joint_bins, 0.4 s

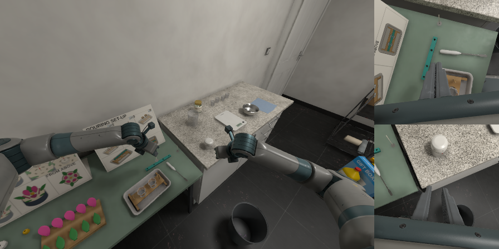R joints 37 45 -51 134 36 -99 63, 536 -227 1049, 46 2 -89, 2 -100 -1, 24. L joints 73 39 -92 113 57 -69 45, 606 123 1024, 30 -18 -94, -55 -83 -1, 1. Torso joints 905. Base. Head -6 41. Camera 140 -9 1638, 75 -7 -66, -10 -100 0

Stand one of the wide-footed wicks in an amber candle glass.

128 128 128 127 128 129 128 47 116 153 117 163 115 141 98 0 129 128 128 128 128 128
